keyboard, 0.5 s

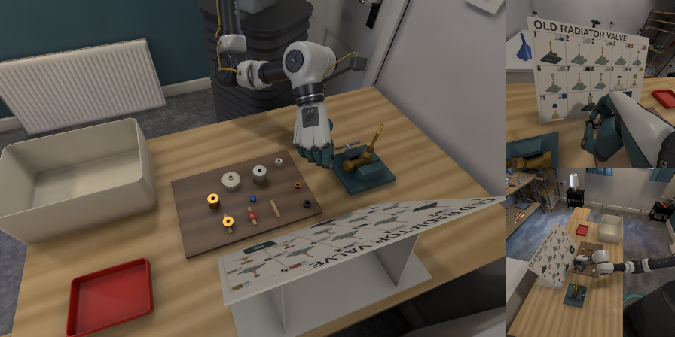R 171 457 376, 41 90 -13, -24 -3 -97, 6, tips 18 31 107, 18 59 108, 7 44 68, -10 42 60, -21 40 55. Base. Camera 584, -1 79 61, 100 1 0

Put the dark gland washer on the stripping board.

> a87 f55 s45 e20 x2
